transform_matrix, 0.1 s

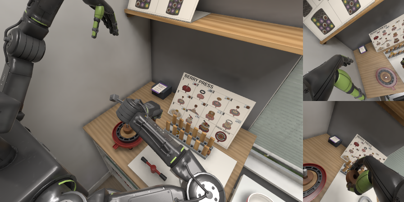R 451 -147 1128, 13 7 -99, 99 -6 13, 38, tips 14 18 124, 23 70 125, 5 74 125, -10 43 56, -22 42 51. L 500 92 1439, -22 -3 -97, -97 -9 22, 96, tips 15 12 123, 21 -106 124, 4 -106 125, -13 -107 122, -28 -104 102. Base. Camera 107 -417 1651, 58 43 -69, 58 -81 -2
right matrix: 0.051 0.990 0.131 0.451 0.996 -0.060 0.068 -0.147 0.075 0.127 -0.989 1.128; gripper: 0.038; thumb: 0.014 0.018 0.124; index: 0.023 0.070 0.125; middle: 0.005 0.074 0.125; ring: -0.010 0.043 0.056; little: -0.022 0.042 0.051
left matrix: 0.090 -0.971 -0.223 0.500 -0.996 -0.086 -0.031 0.092 0.011 0.225 -0.974 1.439; gripper: 0.096; thumb: 0.015 0.012 0.123; index: 0.021 -0.106 0.124; middle: 0.004 -0.106 0.125; ring: -0.013 -0.107 0.122; little: -0.028 -0.104 0.102
base: 0.000 0.000 0.000

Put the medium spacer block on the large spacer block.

right matrix: -0.053 0.993 0.102 0.450 0.996 0.046 0.072 -0.095 0.067 0.105 -0.992 1.133; gripper: 0.023; thumb: 0.015 0.035 0.120; index: 0.022 0.065 0.124; middle: 0.006 0.064 0.122; little: -0.021 0.041 0.051
left matrix: 0.090 -0.971 -0.223 0.499 -0.996 -0.085 -0.033 0.092 0.013 0.225 -0.974 1.439
